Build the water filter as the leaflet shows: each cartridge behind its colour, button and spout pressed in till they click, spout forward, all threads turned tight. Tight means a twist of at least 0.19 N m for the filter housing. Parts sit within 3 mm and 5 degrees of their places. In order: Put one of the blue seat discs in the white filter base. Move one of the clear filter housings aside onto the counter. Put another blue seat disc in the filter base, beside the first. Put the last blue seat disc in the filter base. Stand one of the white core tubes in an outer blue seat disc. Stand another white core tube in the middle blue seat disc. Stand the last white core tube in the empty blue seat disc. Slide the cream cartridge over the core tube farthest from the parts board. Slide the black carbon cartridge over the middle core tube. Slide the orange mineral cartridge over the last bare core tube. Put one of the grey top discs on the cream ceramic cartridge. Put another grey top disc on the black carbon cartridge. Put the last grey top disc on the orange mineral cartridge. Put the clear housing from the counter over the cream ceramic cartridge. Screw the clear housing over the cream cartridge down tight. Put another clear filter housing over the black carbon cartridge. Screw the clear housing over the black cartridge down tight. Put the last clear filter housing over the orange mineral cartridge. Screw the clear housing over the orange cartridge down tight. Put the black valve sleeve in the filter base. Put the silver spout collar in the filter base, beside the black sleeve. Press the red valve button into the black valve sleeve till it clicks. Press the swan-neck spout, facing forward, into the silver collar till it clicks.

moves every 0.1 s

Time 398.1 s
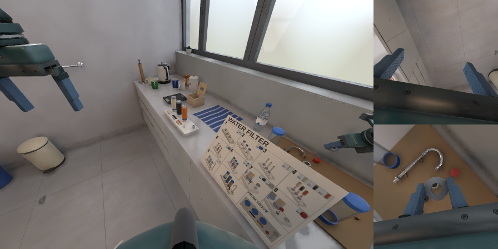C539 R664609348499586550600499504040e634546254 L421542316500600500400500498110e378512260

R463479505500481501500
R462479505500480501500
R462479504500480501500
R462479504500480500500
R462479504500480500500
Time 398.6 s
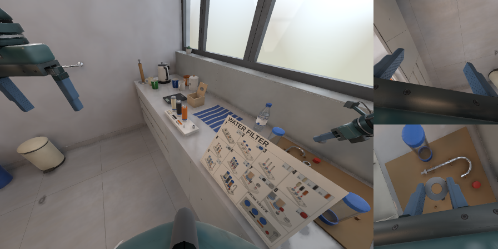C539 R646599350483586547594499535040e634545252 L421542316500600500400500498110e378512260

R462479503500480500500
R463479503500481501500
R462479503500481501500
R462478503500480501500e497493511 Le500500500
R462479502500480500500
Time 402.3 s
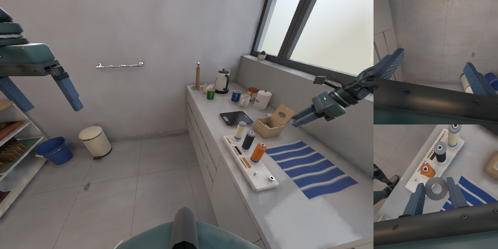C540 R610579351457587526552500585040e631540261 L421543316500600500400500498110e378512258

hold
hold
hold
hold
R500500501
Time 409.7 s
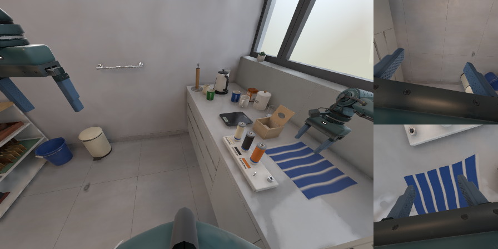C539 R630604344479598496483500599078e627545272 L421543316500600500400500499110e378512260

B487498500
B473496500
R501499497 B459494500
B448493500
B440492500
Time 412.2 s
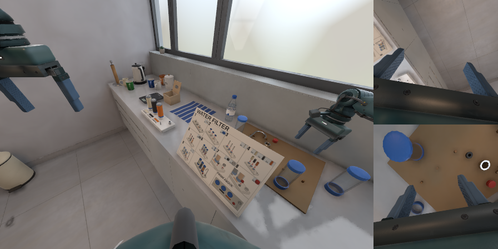C539 R630604344479598497483500599078e624545277 L421543316499600500400499498110e376512260

B478486461
B486491475
hold
hold
hold
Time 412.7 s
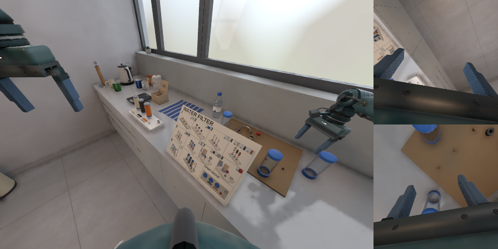C539 R630604344479598497483500599078e627545272 L421543316500600500400500498110e378512260

hold
hold
hold
hold
hold
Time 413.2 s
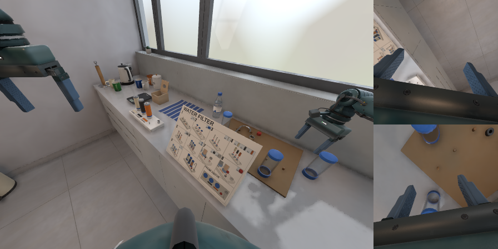C539 R630604344479598496483500599078e627545272 L421543316500600500400500498110e378512260

R505500499500500499500
R512500497500499498500
R523500495501498495500
R533500493502497493500
R541501491502497491500
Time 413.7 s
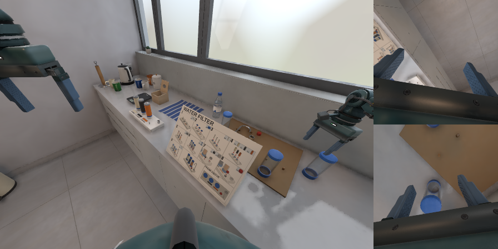C539 R641604342487599498480500598078e628544271 L421543316500600500400500498110e378512260

R546502490502497490500
R542504491502497491500
R533506493501498493500
R520507496501498495500
R509507499
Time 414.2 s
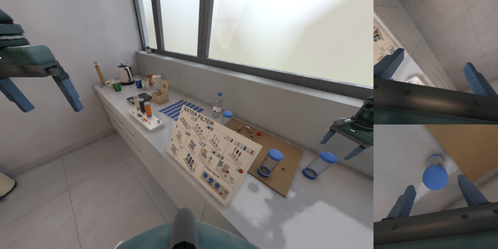C539 R658606338499600500476500597078e628545269 L421543316500600500400500498110e378512260

R504504500
R501501500500500499500
hold
hold
R500503500
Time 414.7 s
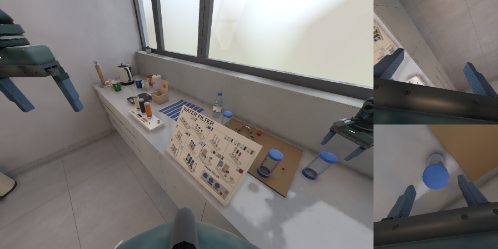C539 R658607338500600500476500597078e628545269 L421543316500600500400500498110e378512260

R500507500
R501513500
R501518500
R501522500
R500523500
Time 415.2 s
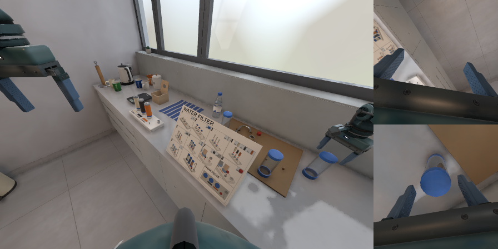C539 R659614338500600500476500597078e628548270 L421543316500600500400500498110e378512260

R501520500
R500515500
R500509500
R500505500
hold
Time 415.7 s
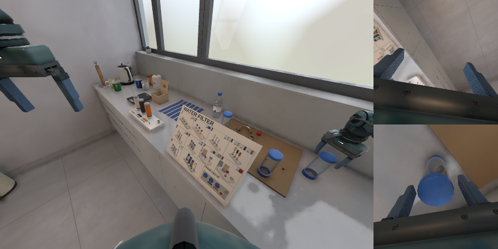C539 R659622338500600500476500597078e627551272 L421543316500600500400500498110e378512260

hold
R500500500500500500468
hold
hold
hold
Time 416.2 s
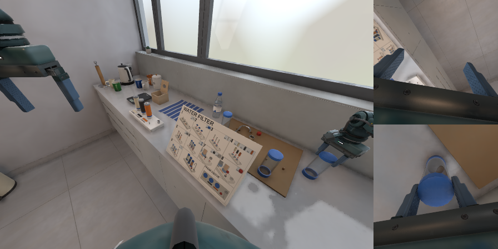C539 R659622338500600500476500597056e627551272 L421543316500600500400500498110e378512260

hold
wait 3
R499494500
R497487501
R492476504500501500500
R486467506
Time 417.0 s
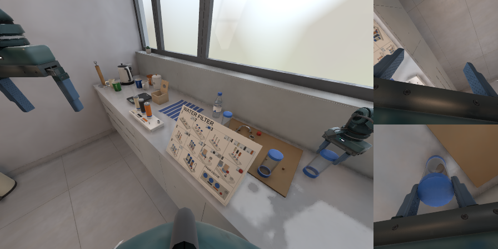C539 R658618338500600500476500597055e627549271 L421543316500600500400500498110e378512260

R480459509500501500500
R475455510
R472453512500502501500e498483502
R471453512e497483506
R470452513500502500500e495484508
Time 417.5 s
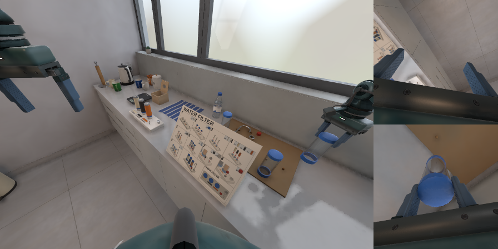C539 R646596343500600500479500598055e628541270 L421543316500600500400500499110e378512260

R471454513500502500500e493485510
R474458512e491484511
R478464510500501500500e491485511
R484474507e494492507
R490484504e496494506
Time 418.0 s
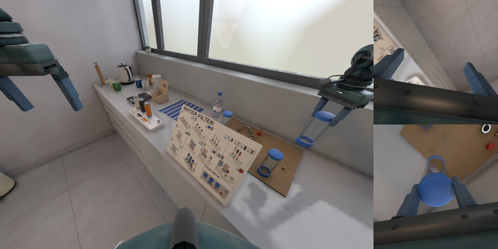C539 R632573349500600500481500598055e624534276 L421543316500600500400500499110e378512260

R496494501
hold
hold
hold
B501501501
B505504507
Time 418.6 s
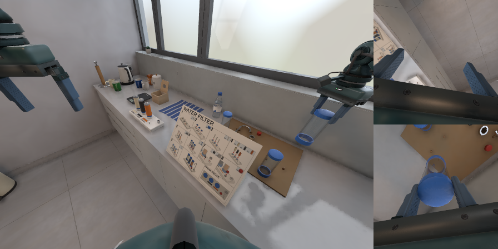C539 R631572349500600500481500598055e623533276 L421543316500600500400500498110e378512260

B513509520
B523516535
B532523548
B539530559
B545534568
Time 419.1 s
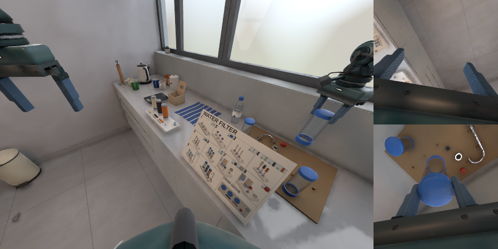C539 R631572349500600500481500598055e623533276 L421543316499600500400499498110e378512260

B548537574
B549539577
B549539577
R499498499 B547537573
B543533567
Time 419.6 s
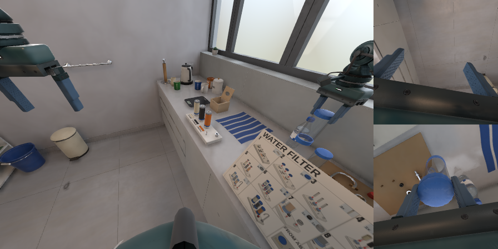C539 R631572349500600500481500598055e624533276 L421543316500600500400500498110e378512260

B537529558
B531523547
B522516534
B513509519
B506503508
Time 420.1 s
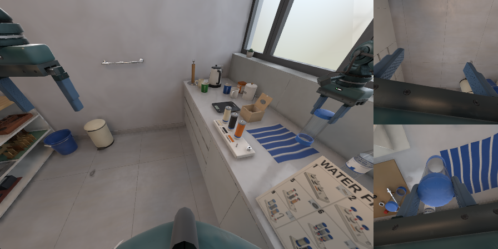C540 R631572349501600500481501598055e624533276 L421543316500600500400500499110e379512259

B510500504
B522501509
B538503515
B550504521
B558505524
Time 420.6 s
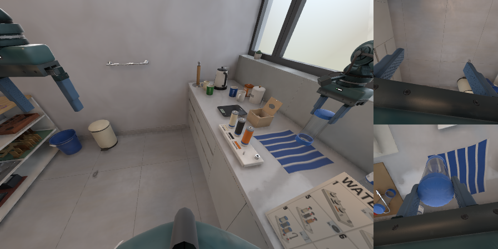C539 R631572349500600500481500598055e624533276 L421543316500600500400500498110e378512260

B563506527
B566506528
B566506528
B562506526
B555505523
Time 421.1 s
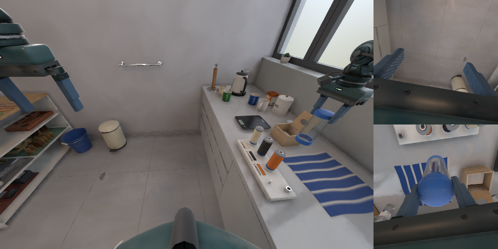C540 R631572349500600500481500598055e623533276 L421543316500600500400500498110e378512259

B547504520
B536503515
B523502510
hold
hold
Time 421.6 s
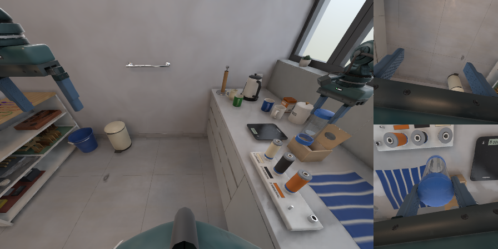C540 R631572349500600500481501598055e624533275 L421543316500600500400500498110e378512259

hold
hold
hold
hold
hold
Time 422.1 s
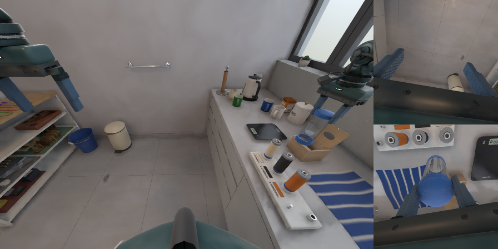C539 R631572349500600500481500598055e624533276 L421543316500600500400500499110e378512260

hold
hold
R496500502
R492500504
R483501508500501500500
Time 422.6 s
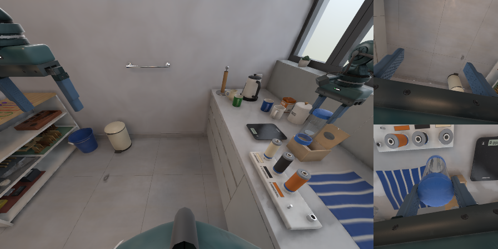C539 R630572350500600500481500598055e623533277 L421543316500600500400500498110e378512260

R476502511
R469505514500501499500
R467507515500501499500
R470509514
R477509511500501500500
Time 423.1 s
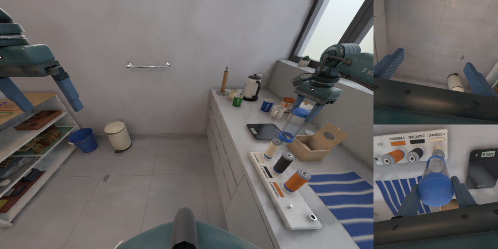C539 R615575357501600499483501599055e619533283 L421543316500600500400500498110e378512260

R486508506
R494507503
R498504501
hold
hold
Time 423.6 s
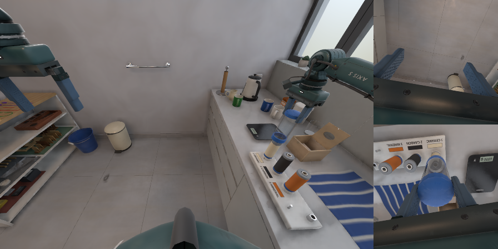C539 R611578359501600500484501599055e618534285 L421543316500600500400500498110e378512260

hold
hold
hold
R501499499
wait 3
R500500500
R500502500
R501506500
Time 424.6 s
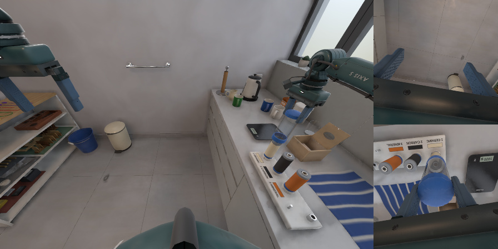C539 R612578358501600500484500599055e618534284 L421543316500600500400500498110e378512260

R502511499
R501516499
R501521499
R500527500
R500531500
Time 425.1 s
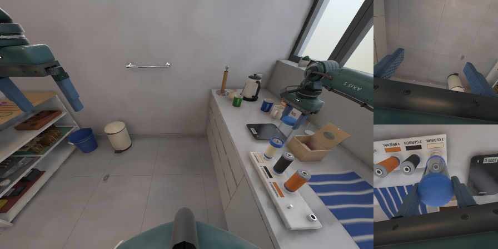C539 R612588358501600500484501599055e619538284 L421543316500600500400500498110e378512260

R500533500
R501533499
R500531499
R500526499
R499518500
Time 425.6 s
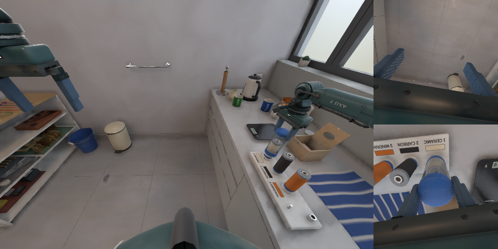C539 R612604358501600500484501599055e619544284 L421543316500600500400500498110e378512260

R500511500
R500505500
hold
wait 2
R500500500
R500501500
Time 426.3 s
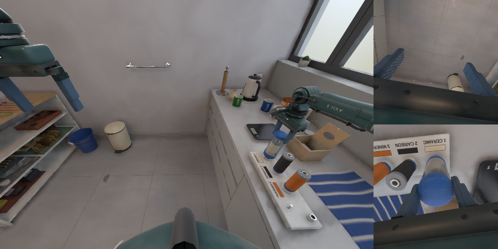C539 R612607358501600500484500599055e619545284 L421543316500600500400500498110e378512260

R500502500
R499503500500500501500
R500504500
R500505500
R500506500
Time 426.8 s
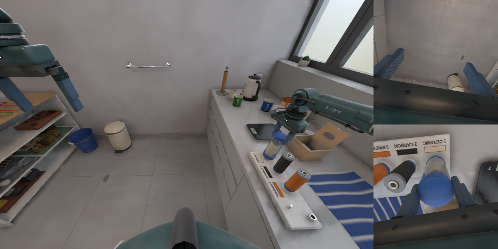C539 R612609358500600500484500599055e619546284 L421543316500600500400500498110e378512260

R500506500
R500505500
R500503500
R500502500
hold
R500502500
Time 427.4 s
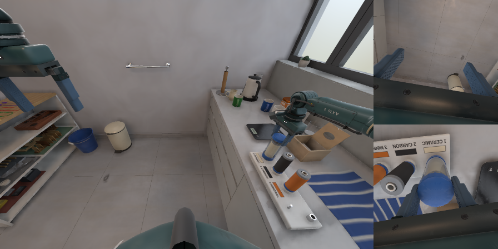C539 R612611358500600500484500599055e619547284 L421543316500600500400500498110e378512260

hold
hold
R500502500500516500500e500497500
R500502500500533500500
R500502500501547500500
R500502500501555500500
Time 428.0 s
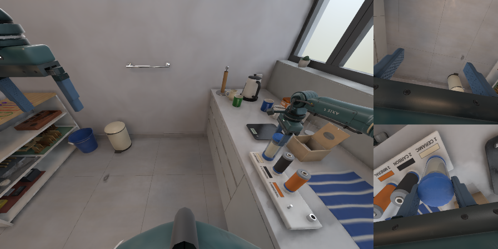C539 R612611358500600500533500595055e619546284 L421543316500600500400500498110e378512260

R500501500501558499500
R500501500501559499500
R500501500501559499500
R500501500501559499500e501497499
R500501499501558499500
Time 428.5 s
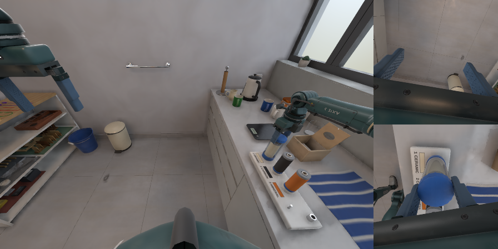C539 R612611358499600500598501519055e619546284 L421543316500600500400500498110e378512260

R500501499501558499500
R499501499500559498500
R499501499500559498500
R499501499500558499500
R499501499499559499500
